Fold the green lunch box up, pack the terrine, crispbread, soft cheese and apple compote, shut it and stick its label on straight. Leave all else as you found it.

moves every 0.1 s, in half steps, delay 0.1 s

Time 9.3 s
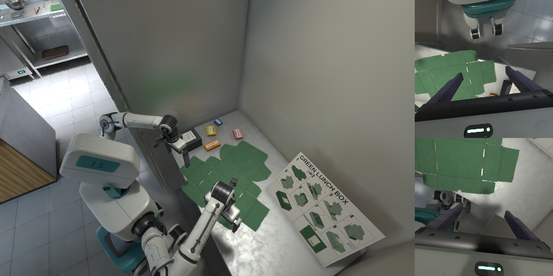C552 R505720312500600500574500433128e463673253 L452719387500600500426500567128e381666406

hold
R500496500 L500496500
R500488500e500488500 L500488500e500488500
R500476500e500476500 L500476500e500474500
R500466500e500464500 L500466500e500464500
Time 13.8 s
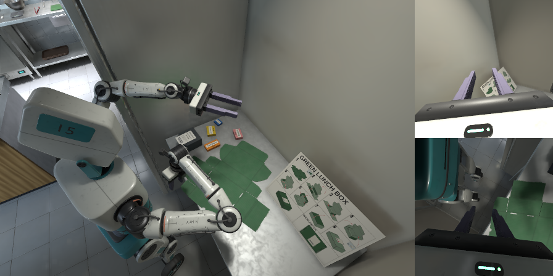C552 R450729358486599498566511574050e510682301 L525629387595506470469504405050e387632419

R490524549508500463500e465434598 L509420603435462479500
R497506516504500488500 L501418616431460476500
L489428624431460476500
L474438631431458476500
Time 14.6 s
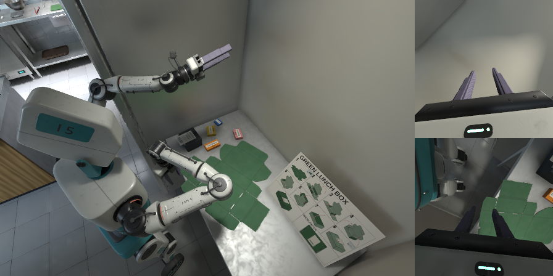C552 R448734366510600501565493575050e504668324 L515601441587477544507417444050e383629419

L395496606435452479500e483482491
L384508588434450481500e484484489
L374518560432452482500e482480487
R500500500 L368526526432454484500e478476484
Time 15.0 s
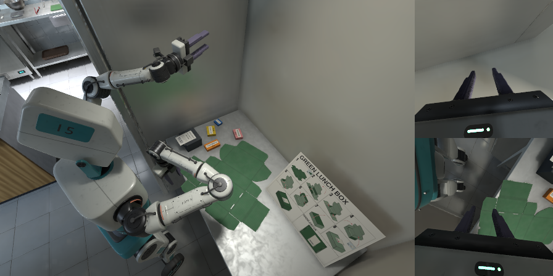C552 R448734366510600501565493575050e504669324 L495601461565493576505401487050e379625417

L364532487429458490500e475472480
L375534457432466495500e476474476
L425520463458482497500
L476506486484494499500
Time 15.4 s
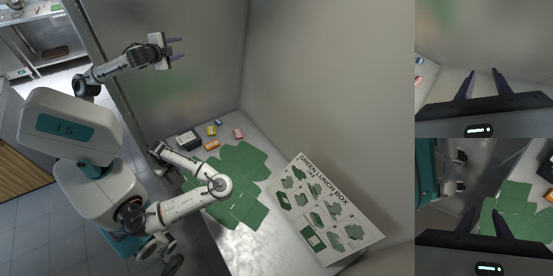C552 R448734366510600501565493575050e504668324 L464608459539535585491410542050e373619414

hold
hold
hold
hold
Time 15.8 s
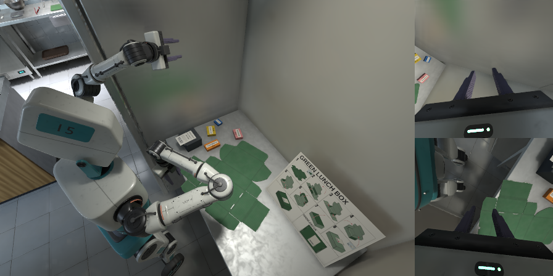C552 R448734366510600501565493575050e504669324 L463608459538539584490411545050e373619413

Re499484496
Re491454490
Re486434486
Re482428485
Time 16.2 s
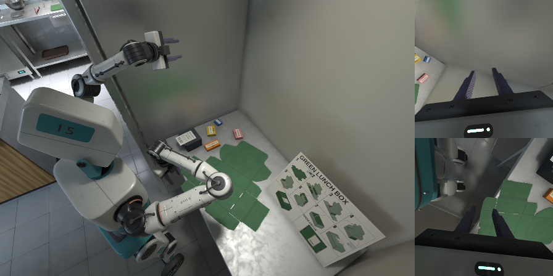C552 R448734366510600501565493575050e504664323 L463608459538538584491411545050e373619413

Re478430486
Re474432487
Re467432488
Re464434488
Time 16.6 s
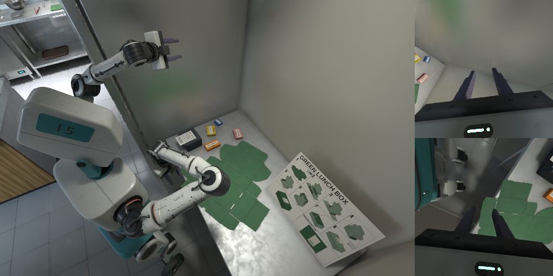C552 R448734366510600501565493575050e499648320 L463608459538538584490411545050e373619413

Re461436489
Re457438491
Re453440492
Re461456493
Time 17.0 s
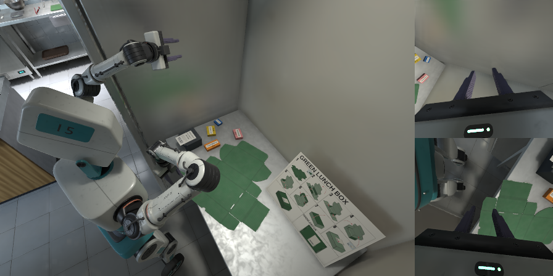C552 R448734366510600501565493575050e490634318 L463608459538538584490411545050e373619413

hold
hold
hold
hold
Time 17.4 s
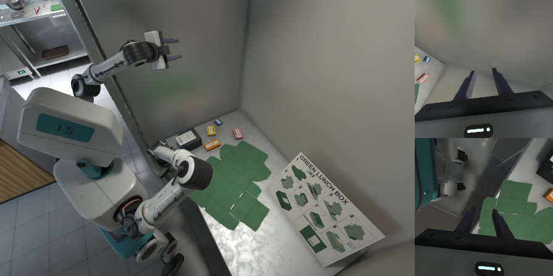C552 R448734366510600501565493575050e485628317 L463608459538538584490411545050e373619413

hold
B500500497
B499500491
B498500483
B497500475
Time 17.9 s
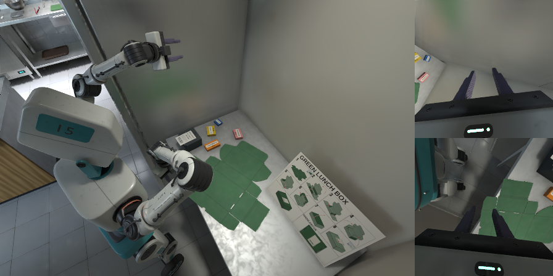C552 R449734365510600501567493574050e485628316 L465608457540538583491411545050e374619413

R500500498500502500500 L500500498 B497500467
L502500498 B496500460
B495500453
B494500446
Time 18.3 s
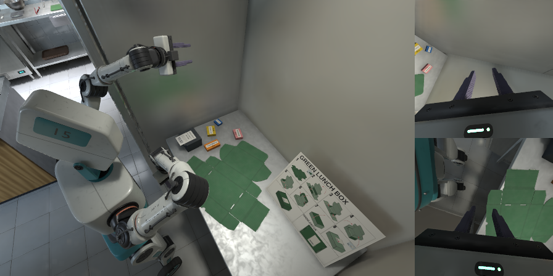C552 R451734356510600500575493566050e482628305 L478608445549538579496411546050e381619412

R500500498 B494501440
L500500498 B494501436
B493500431
B493500427
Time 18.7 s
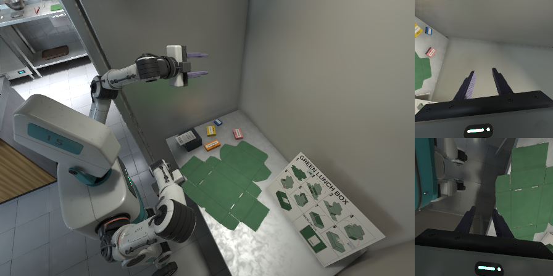C552 R453734340509600498586493550050e474628284 L496608423562538568505411546050e394619408

L501498496 B492501424
B492501422
B492501420
B492500419
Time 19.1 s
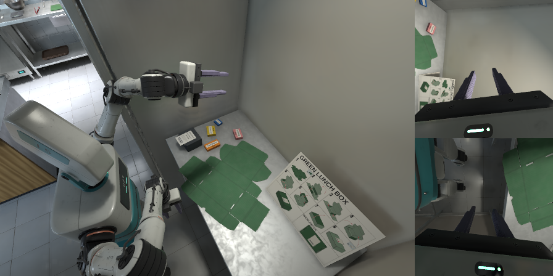C552 R450734320509600496596493529050e458628261 L512608390577538551516411543050e409619400

B492500419
B492501420
B492501422
B492500425
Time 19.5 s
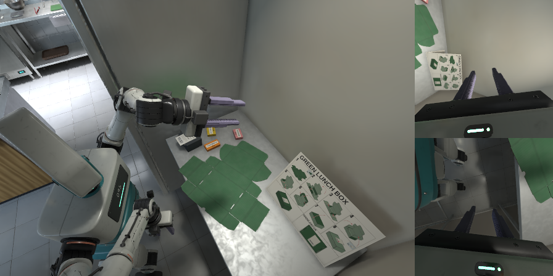C552 R443734300507600494600493504050e436628242 L520608352587538531526411538050e423619388

B493500428
B493501432
B493501437
L499500504 B494500443
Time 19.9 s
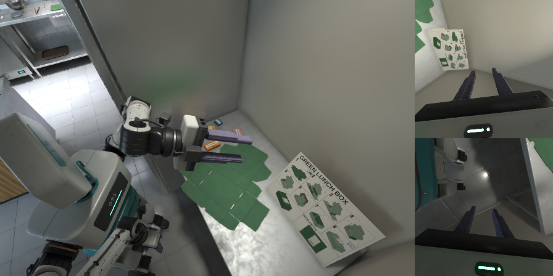C552 R432734285506600492598493482050e412628229 L519608319592538511534411531050e433619374

B495500448
B496500454
L502500501 B496500462
B497500470
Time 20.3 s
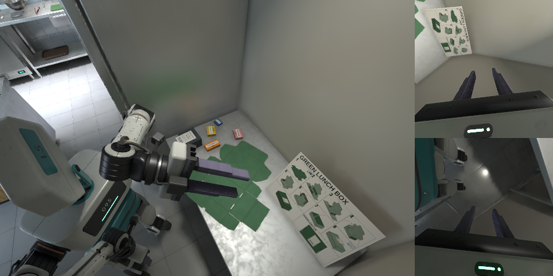C552 R423734275505600492594493467050e393628223 L514608296592538497538411526050e438619364

L501500503 B498500477
R502500501 B498500484
hold
L501500503 B504500499
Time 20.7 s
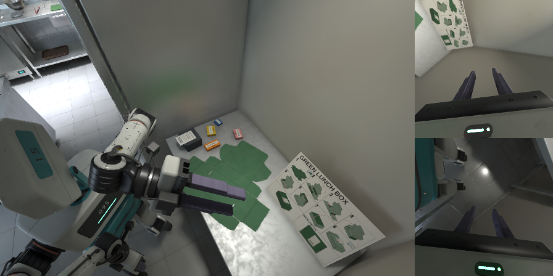C552 R419734272504600491592493461050e384628222 L511608287592538491539411523050e439619359

L501500503 B514500500
B526500500
B538500500
B548500500
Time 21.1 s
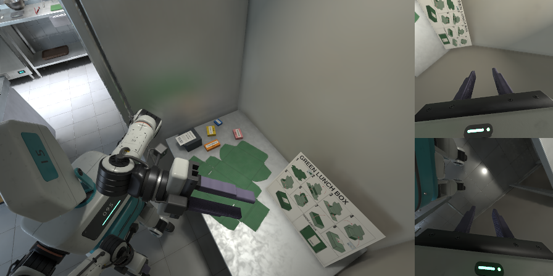C552 R426733269504600491592493461050e389628220 L518608285592538491539411523050e445619357

B555500499
B559500499
B562500500
B562500500
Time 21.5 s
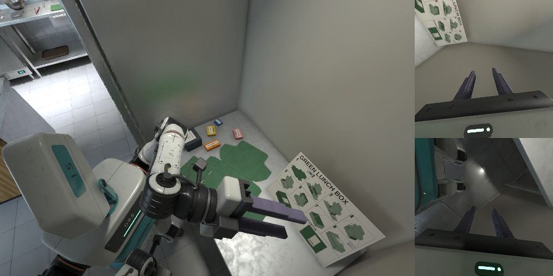C552 R449734259504600491592493461050e411628210 L541608274592538490540411523050e466619347

B560500500
B555500500
B547500500
B538500500
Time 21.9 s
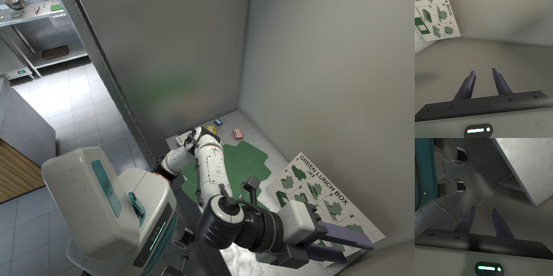C552 R473734248504600491592493461050e435628199 L566609264592539491540411523050e491619336

B527500500
B515500500
B504500501
B498500508
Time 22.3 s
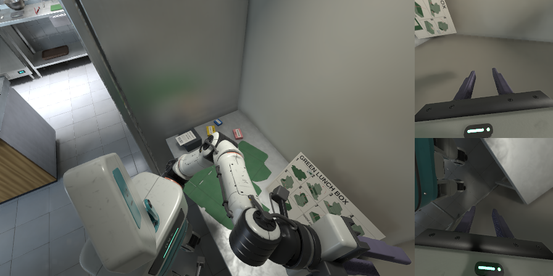C552 R483734244503600491592493461050e447628194 L575609259592539491540411523050e503619331

B496500518
B496500529
R503500502500498500500 L503502502 B495500540
L502500504 B493500549
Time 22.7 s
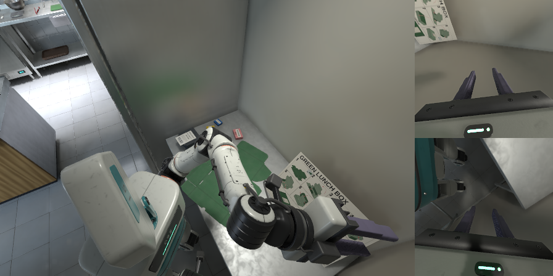C552 R484734249504600491594493468050e451628196 L575608270592538497538411526050e500619335

B491499557
L498498503500498500500 B491499564
B490499570
B489499573
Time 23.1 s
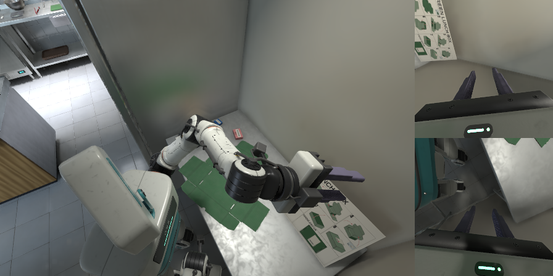C552 R489734262506600492599493486050e465628203 L574608300591538514532411533050e489619349

L500500503 B488499576
B488500577
B489500576
B489499574
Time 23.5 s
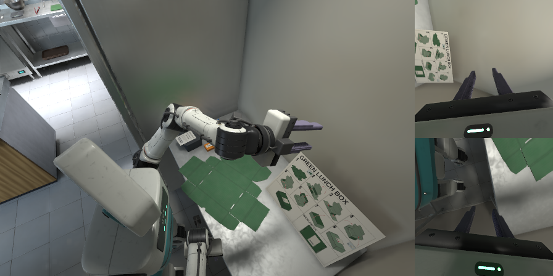C552 R490734279508600494599493510050e481628217 L564608337585538535524411539050e470619364

B489499571
B490499565
B491499558
B492500551
